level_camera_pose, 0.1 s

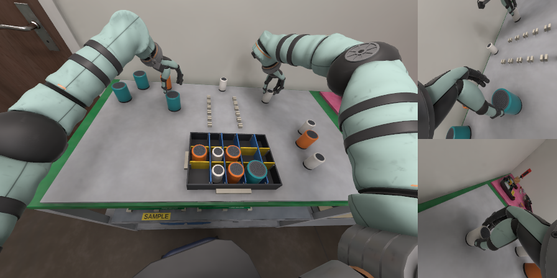R 301 344 545, 0 100 0, 99 0 11, 29, tips 13 17 105, 18 59 106, 3 59 106. L -108 299 462, -1 100 0, -56 0 -83, 62, tips 12 -2 105, 18 -76 105, 3 -77 105. Base. Head -17 38. Camera 413, 6 80 60, 100 -8 0
R575586386500600500599500511029t500500500i500500500m500500500 L473575366499600500444500417062t500500500i500500500m500500500 B500500500 E500500

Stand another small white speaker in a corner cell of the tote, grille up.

R575586386500600500599500511013t501517495i499491497m500496498 Lt500499500
